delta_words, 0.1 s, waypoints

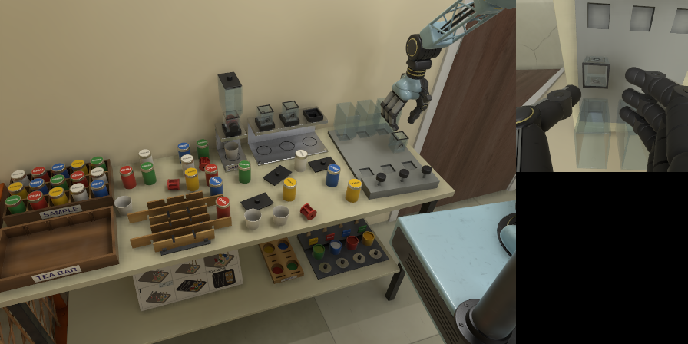R 533 813 1213, 0 100 -1, -97 0 -23, 55, tips 0 -40 176, 30 38 178, 0 38 178, -30 38 178. Base. Camera 962, 1 66 75, 100 -1 0

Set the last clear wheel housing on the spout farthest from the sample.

R right 10 down 15 tipaway 0t500500500i500500500m500500500r500500500 B500500500
